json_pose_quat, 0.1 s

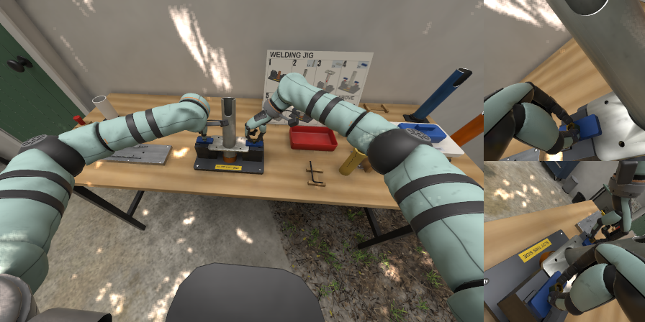R 570 0 923, -1 0 -100, -15 99 0, 4, tips 13 27 104, 13 52 105, 5 36 63. L 571 184 925, 1 0 -100, -92 -39 -1, 1, tips 13 -29 103, 14 -50 104, 5 -36 59. Base. Head 5 45. Camera 145 7 1352, 60 6 -79, 8 -100 -1
{"right": {"position": [0.570, 0.000, 0.923], "rotation": [0.003, 0.077, -0.997, 0.000], "gripper": 0.004, "thumb": [0.013, 0.027, 0.104], "index": [0.013, 0.052, 0.105], "middle": [0.005, 0.036, 0.063]}, "left": {"position": [0.571, 0.184, 0.925], "rotation": [0.002, -0.833, 0.554, -0.001], "gripper": 0.001, "thumb": [0.013, -0.029, 0.103], "index": [0.014, -0.050, 0.104], "middle": [0.005, -0.036, 0.059]}, "base": [0.000, 0.000, 0.000], "head": [0.080, 0.780]}

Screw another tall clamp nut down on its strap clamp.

{"right": {"position": [0.571, 0.000, 0.923], "rotation": [0.003, 0.042, -0.999, 0.000], "gripper": 0.000, "thumb": [0.014, 0.040, 0.100], "index": [0.015, 0.040, 0.101], "middle": [0.005, 0.037, 0.060]}, "left": {"position": [0.571, 0.184, 0.924], "rotation": [0.002, -0.813, 0.583, -0.001], "gripper": 0.000, "thumb": [0.014, -0.040, 0.100], "index": [0.016, -0.039, 0.101], "middle": [0.005, -0.036, 0.057]}, "head": [0.078, 0.783]}
